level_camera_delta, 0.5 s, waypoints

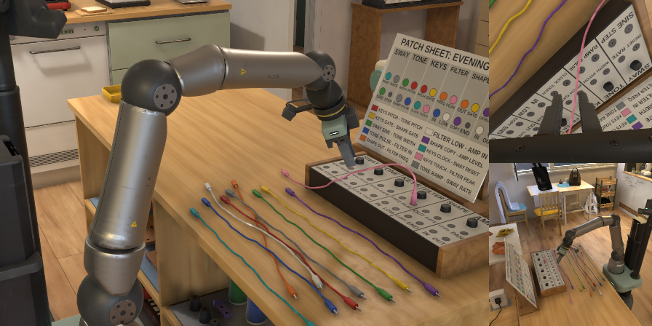R 225 534 1306, 38 90 20, 11 -26 96, 21. Base. Camera 677, 0 39 92, 100 0 0

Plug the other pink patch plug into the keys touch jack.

R459523572517553545500 B500500500
